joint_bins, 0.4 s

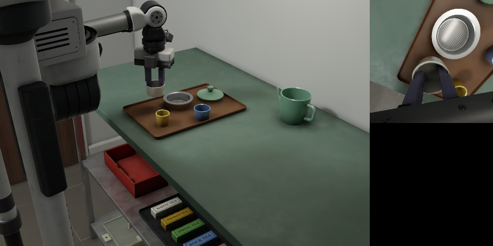R joints -86 84 83 109 93 98 -57, 644 255 86, 0 0 -100, 57 -82 0, 27. Torso joints 630. Base. Camera -69 -677 628, 58 65 -50, 75 -66 1

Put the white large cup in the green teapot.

144 138 127 123 119 125 124 68 131 128 128 128
